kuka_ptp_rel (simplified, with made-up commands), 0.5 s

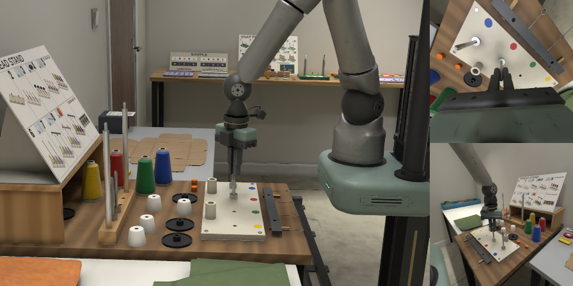R joints -43 21 -28 131 19 32 135, 396 115 902, 0 0 -100, -71 71 0, 7. Torso joints 519. Camera 442 1478 1353, 1 -96 -27, -100 -1 2

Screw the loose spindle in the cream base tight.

PTP_REL {A1 -6.63, A2 1.51, A3 -7.69, A4 -0.04, A5 5.48, A6 1.27, A7 26.71}
GRIP(22.2)
